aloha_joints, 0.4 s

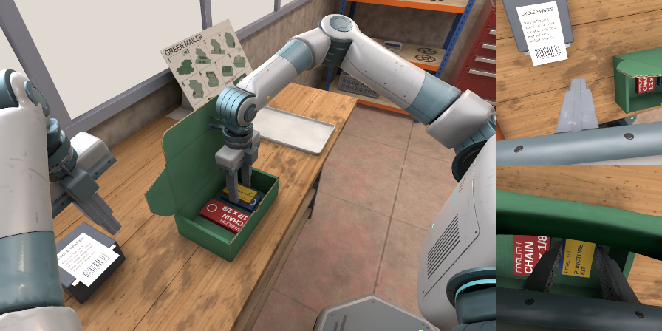R joints 110 15 -105 97 -72 78 -101, 578 -1 38, 0 -1 -100, -3 -100 1, 53. L joints 115 44 -96 79 114 -99 36, 658 307 193, 0 -17 -99, -3 -98 17, 0. Torso joints 557. Base. Camera 294 458 606, 37 -65 -66, -87 -49 0
[2.009, 0.765, -1.683, 1.371, 1.984, -1.720, 0.620, 0.00, 1.917, 0.257, -1.838, 1.687, -1.261, 1.369, -1.762, 0.41, 0.557, 0.000, 0.000, 0.000]

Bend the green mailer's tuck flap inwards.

[2.008, 0.767, -1.683, 1.374, 1.984, -1.718, 0.620, 0.00, 1.941, 0.258, -1.831, 1.686, -1.234, 1.383, -1.768, 0.41, 0.558, 0.000, 0.000, 0.000]
